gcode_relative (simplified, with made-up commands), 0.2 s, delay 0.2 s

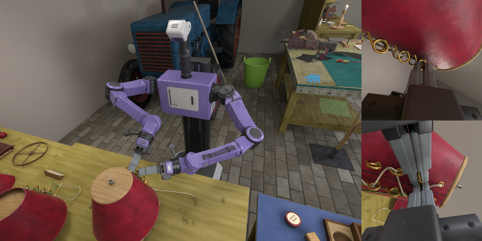R 664 -12 211, 90 -3 -44, 41 45 79, 5. L 653 25 197, 57 -82 10, 51 45 73, 5. Base. Camera 990 383 787, -72 -34 -61, -37 92 -8

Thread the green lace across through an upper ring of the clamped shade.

T1 G91 G1 X0.0 Y0.0 Z0.0 A0.0 B0.0 C0.0 S19.9
T2 G91 G1 X0.0 Y0.0 Z0.0 A0.0 B0.0 C0.0 S0.0
